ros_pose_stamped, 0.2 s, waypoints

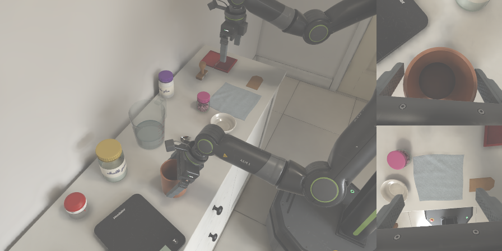R 598 49 1025, 0 0 -100, 0 -100 0, 110. L 560 525 862, 45 27 -85, 53 -85 1, 106. Camera 265 950 1664, 33 -59 -74, -87 -50 1
right_pose: {position: {x: 0.5978, y: 0.0492, z: 1.0253}, orientation: {x: 1.000, y: 0.000, z: -0.001, w: 0.001}}
right_gripper: {position: 0.1100}
left_pose: {position: {x: 0.5596, y: 0.5251, z: 0.8617}, orientation: {x: -0.925, y: -0.266, z: -0.263, w: 0.068}}
left_gripper: {position: 0.1060}

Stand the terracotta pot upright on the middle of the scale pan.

right_pose: {position: {x: 0.5981, y: 0.0489, z: 1.0253}, orientation: {x: 1.000, y: 0.000, z: -0.001, w: 0.001}}
left_pose: {position: {x: 0.5602, y: 0.5247, z: 0.8612}, orientation: {x: -0.925, y: -0.265, z: -0.263, w: 0.068}}
left_gripper: {position: 0.0732}
